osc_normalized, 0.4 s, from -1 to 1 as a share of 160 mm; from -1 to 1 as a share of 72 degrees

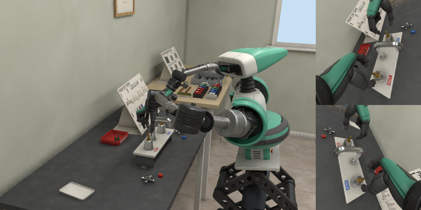R 489 -103 180, 0 0 -100, 71 70 0, 47, tips 15 16 124, 24 78 126, 6 77 125, -10 41 63, -22 40 57. L 490 106 179, -1 0 -100, -71 71 0, 47, tips 15 -15 124, 24 -77 125, 7 -78 125, -10 -40 64, -22 -40 56. Base. Camera -2 1510 812, 29 -90 -33, -95 -31 2

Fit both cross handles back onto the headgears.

[0.000, 0.000, 0.000, 0.000, 0.000, 0.000, 0.02, 0.000, 0.000, 0.000, 0.000, 0.000, 0.000, 0.000, 0.000, 0.000, 0.001, -0.001, 0.012, -0.003, 0.001, 0.009, 0.001, -0.001, 0.002, 0.000, 0.000, 0.000, -0.06, -0.007, 0.044, 0.003, -0.012, -0.059, 0.010, -0.006, 0.081, -0.046, 0.000, 0.002, 0.006, 0.005, 0.001, 0.007, 0.000, 0.000, 0.000]
